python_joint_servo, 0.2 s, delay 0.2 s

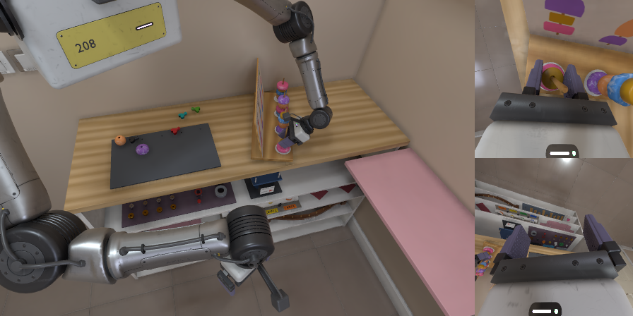R joints 43 14 -63 82 44 -93 55, 506 -43 1082, 0 0 -100, 0 -100 0, 94. L joints 18 58 -70 65 106 -69 30, 220 458 914, -49 -46 -74, -68 74 0, 37. Torso joints 662. Base. Camera 630 -195 1679, -46 45 -76, 69 73 1
right.servo_j([0.752, 0.246, -1.098, 1.433, 0.761, -1.625, 0.966])
right.gripper.move(0.094)
left.servo_j([0.309, 1.013, -1.221, 1.134, 1.859, -1.209, 0.515])
left.gripper.move(0.037)
torso.move(0.662)
base.move(0.000, 0.000, 0.000)

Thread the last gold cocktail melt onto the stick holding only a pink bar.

left.servo_j([0.308, 0.999, -1.221, 1.112, 1.856, -1.207, 0.506])
left.gripper.move(0.050)
